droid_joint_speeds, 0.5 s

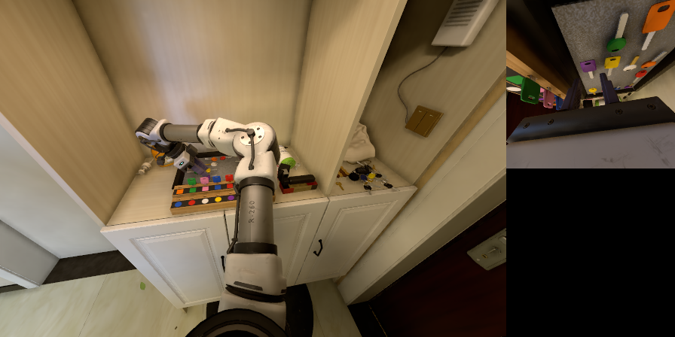R joints 22 113 -102 83 -88 110 -39, 795 58 45, 3 -58 -81, 100 6 0, 34. Torso joints 686. Base. Head -12 38. Camera 254 -18 457, 77 -17 -61, -21 -98 0

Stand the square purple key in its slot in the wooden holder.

[-0.01, -0.05, -0.04, 0.00, -0.02, -0.03, 0.06, 0.69, 0.000, 0.000, 0.000, 0.000, 0.00, 0.00]
